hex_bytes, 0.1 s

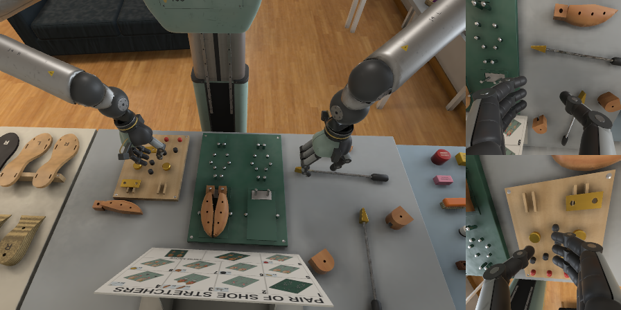R -275 700 483, 16 99 -2, -98 16 8, 28, tips 0 -24 145, 23 22 146, 0 22 146, -23 22 146. L 230 639 399, -1 100 0, 100 1 -5, 55, tips 0 37 145, 23 -35 146, 0 -36 147, -23 -35 146. Base. Camera 775, -2 82 57, 100 2 0

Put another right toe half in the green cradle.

800800800800800800C6F8008008008008008008008008008008008008388188187FF80188E9958007D280080081F80D80083C80380081F80D800800800
